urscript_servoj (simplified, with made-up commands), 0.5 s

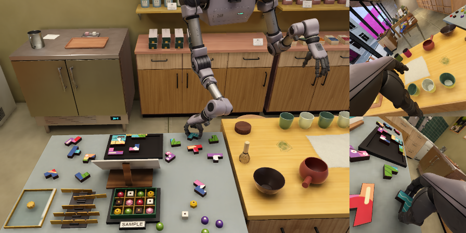R joints 16 -5 57 -29 -101 139, 399 -320 20, 1 0 -100, -71 -71 0, 46, tips 15 15 124, 23 77 125, 5 77 125, -11 40 65, -27 38 59. L joints -1 22 137 17 -97 16, 419 321 311, 0 0 -100, -100 0 0, 96, tips 15 12 123, 26 -105 124, 5 -106 125, -16 -106 122, -40 -102 103. Torso joints 607. Base. Camera 1484 -755 953, -79 24 -57, 30 95 -1
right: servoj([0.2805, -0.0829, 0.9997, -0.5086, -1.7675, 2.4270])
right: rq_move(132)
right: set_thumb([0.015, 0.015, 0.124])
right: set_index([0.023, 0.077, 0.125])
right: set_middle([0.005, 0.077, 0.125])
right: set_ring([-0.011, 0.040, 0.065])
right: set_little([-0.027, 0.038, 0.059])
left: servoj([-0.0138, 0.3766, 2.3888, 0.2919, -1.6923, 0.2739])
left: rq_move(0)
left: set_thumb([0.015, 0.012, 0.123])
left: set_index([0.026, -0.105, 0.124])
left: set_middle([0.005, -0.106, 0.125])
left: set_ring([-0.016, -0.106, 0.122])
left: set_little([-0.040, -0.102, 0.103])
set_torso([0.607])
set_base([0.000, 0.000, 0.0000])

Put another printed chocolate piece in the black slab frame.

right: servoj([0.2647, -0.0860, 1.0797, -0.5192, -1.8237, 2.3949])
right: rq_move(173)
right: set_thumb([0.016, 0.026, 0.123])
right: set_index([0.023, 0.072, 0.125])
right: set_middle([0.005, 0.071, 0.124])
right: set_ring([-0.011, 0.040, 0.059])
right: set_little([-0.027, 0.038, 0.055])
